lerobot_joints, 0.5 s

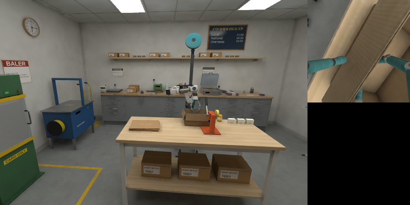R joints 92 26 -79 101 -105 96 -109, 544 4 1026, 31 0 -95, 95 2 31, 56, tips 0 -35 199, 29 17 199, -29 17 199. Torso joints 359. Base. Camera 2527 -325 1630, -96 -11 -24, -12 99 0
{"j1.pos": 92.4, "j2.pos": 25.9, "j3.pos": -79.2, "j4.pos": 101.0, "j5.pos": -105.3, "j6.pos": 95.8, "j7.pos": -108.7, "grip.pos": 32, "thumb_x.pos": 0.0, "thumb_y.pos": -35.1, "thumb_z.pos": 199.1, "index_x.pos": 29.5, "index_y.pos": 17.0, "index_z.pos": 199.1, "middle_x.pos": -29.5, "middle_y.pos": 17.0, "middle_z.pos": 199.1, "t1.pos": 358.8, "forward.pos": 0.0, "left.pos": 0.0, "turn_left.pos": 0.0}

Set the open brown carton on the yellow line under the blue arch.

{"j1.pos": 91.2, "j2.pos": 26.2, "j3.pos": -79.9, "j4.pos": 101.4, "j5.pos": -106.6, "j6.pos": 94.6, "j7.pos": -108.5, "grip.pos": 29, "thumb_x.pos": 0.0, "thumb_y.pos": -29.3, "thumb_z.pos": 199.8, "index_x.pos": 24.5, "index_y.pos": 14.5, "index_z.pos": 199.8, "middle_x.pos": -24.5, "middle_y.pos": 14.5, "middle_z.pos": 199.8, "t1.pos": 358.9, "forward.pos": 0.2, "left.pos": 0.1, "turn_left.pos": 0.0}
